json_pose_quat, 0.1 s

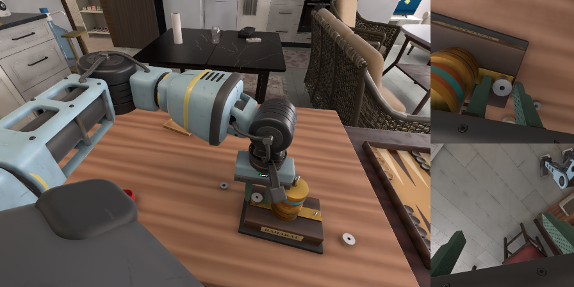R 14 -527 1052, 0 0 -100, 0 100 0, 110. L 462 153 875, 0 -1 -100, -46 89 -1, 31. Base. Head 40 42. Camera 188 53 1290, 57 47 -67, 64 -77 0
{"right": {"position": [0.014, -0.527, 1.052], "rotation": [0.000, 0.000, -1.000, 0.001], "gripper": 0.110}, "left": {"position": [0.462, 0.153, 0.875], "rotation": [0.000, -0.237, 0.971, -0.003], "gripper": 0.031}, "base": [0.000, 0.000, 0.000], "head": [0.692, 0.734]}

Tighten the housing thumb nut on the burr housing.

{"left": {"rotation": [0.000, -0.233, 0.972, -0.004], "gripper": 0.039}, "head": [0.690, 0.734]}
